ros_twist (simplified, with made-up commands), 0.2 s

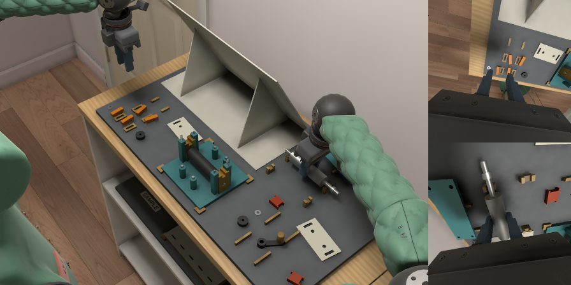R 771 -63 51, -2 17 -99, -100 -6 0, 29. L 543 419 169, 0 0 -100, 5 -100 0, 30. Camera 109 -620 1033, 39 56 -73, 82 -57 -1

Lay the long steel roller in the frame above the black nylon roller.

right_twist: {linear: {x: -0.127, y: -0.063, z: 0.126}, angular: {x: 0.00, y: 0.00, z: 0.00}}
right_gripper: {position: 0.000}
left_twist: {linear: {x: -0.004, y: 0.000, z: 0.002}, angular: {x: 0.00, y: 0.00, z: 0.00}}
left_gripper: {position: 0.030}
